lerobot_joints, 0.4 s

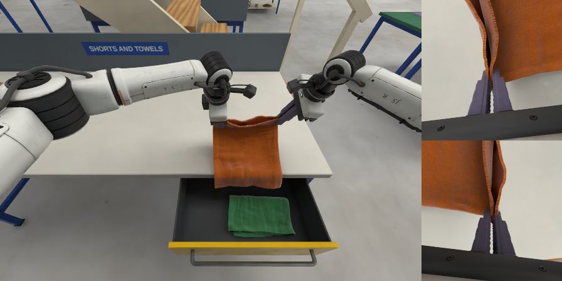R joints 72 47 -71 85 -105 72 -56, 609 -250 930, 34 19 -92, 94 0 34, 5. L joints 86 5 -92 69 -109 73 -24, 597 -36 926, 34 -10 -94, -94 0 -34, 6. Torso joints 388. Base. Head 0 49. Camera 148 0 1353, 65 0 -76, 0 -100 0
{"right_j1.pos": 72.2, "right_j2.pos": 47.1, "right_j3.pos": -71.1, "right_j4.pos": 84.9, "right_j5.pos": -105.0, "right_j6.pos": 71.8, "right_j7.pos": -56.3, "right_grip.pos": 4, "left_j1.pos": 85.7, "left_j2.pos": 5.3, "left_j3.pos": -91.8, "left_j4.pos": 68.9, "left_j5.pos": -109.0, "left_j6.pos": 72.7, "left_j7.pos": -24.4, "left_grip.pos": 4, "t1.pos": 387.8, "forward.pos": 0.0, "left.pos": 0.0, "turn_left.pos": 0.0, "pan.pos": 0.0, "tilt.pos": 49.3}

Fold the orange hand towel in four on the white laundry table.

{"right_j1.pos": 72.2, "right_j2.pos": 47.2, "right_j3.pos": -71.1, "right_j4.pos": 85.0, "right_j5.pos": -105.1, "right_j6.pos": 71.8, "right_j7.pos": -56.2, "right_grip.pos": 3, "left_j1.pos": 85.7, "left_j2.pos": 5.3, "left_j3.pos": -91.8, "left_j4.pos": 69.0, "left_j5.pos": -109.2, "left_j6.pos": 72.7, "left_j7.pos": -24.3, "left_grip.pos": 0, "t1.pos": 387.8, "forward.pos": 0.1, "left.pos": 0.0, "turn_left.pos": 0.0, "pan.pos": 0.0, "tilt.pos": 49.3}
